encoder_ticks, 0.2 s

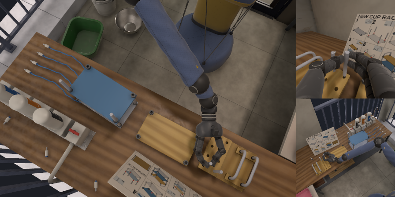R joints 100 4 -121 84 -8 -41 -145, 1013 311 135, 82 47 -31, 50 -87 0, 6, tips 0 -13 176, 15 15 177, -15 16 178. Torso joints 532. Base. Camera 1143 88 1112, -25 -14 -96, -48 88 0
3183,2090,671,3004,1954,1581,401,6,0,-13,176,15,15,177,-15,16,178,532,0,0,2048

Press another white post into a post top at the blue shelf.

3211,2111,755,3047,1751,1608,492,0,0,17,158,15,-9,167,-15,-9,166,532,0,0,2048
